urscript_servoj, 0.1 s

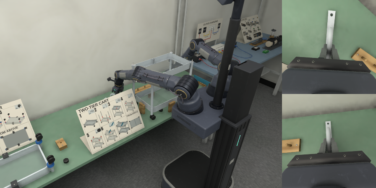R joints 8 79 -17 59 133 5 38, 731 -295 764, 67 -2 -74, -3 -100 0, 13. L joints 15 90 21 26 128 -56 35, 715 285 760, 18 10 -98, 46 -89 0, 13. Torso joints 585. Base. Camera -634 1053 1791, 67 -51 -55, -61 -79 -1
servoj([0.1386, 1.3855, -0.3024, 1.0364, 2.3226, 0.0932, 0.6648]) # right
rq_move(224) # right
servoj([0.2571, 1.5681, 0.3613, 0.4489, 2.2263, -0.9751, 0.6124]) # left
rq_move(224) # left
set_torso([0.585])
set_base([0.000, 0.000, 0.0000])

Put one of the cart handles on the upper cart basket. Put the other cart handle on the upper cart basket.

servoj([0.1357, 1.3758, -0.3040, 1.0477, 2.3225, 0.0947, 0.6654]) # right
rq_move(254) # right
servoj([0.2566, 1.5634, 0.3643, 0.4489, 2.2280, -0.9808, 0.6093]) # left
rq_move(253) # left
set_base([0.000, 0.000, 0.0002])
